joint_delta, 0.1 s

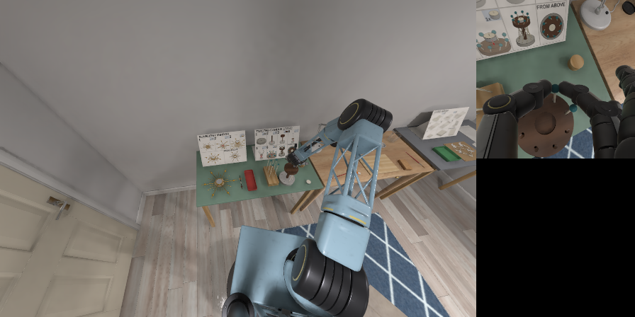R joints 17 68 17 101 32 -33 41, 842 -84 1014, 60 -19 -78, -8 -98 18, 8, tips 0 -17 175, 30 95 176, 0 14 178, -30 97 176. Torso joints 863. Base. Camera 13 218 2012, 60 11 -79, 18 -98 0

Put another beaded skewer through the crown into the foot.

R501504500499497498501492t500512495i500500500m500480491r500500500 B500500500
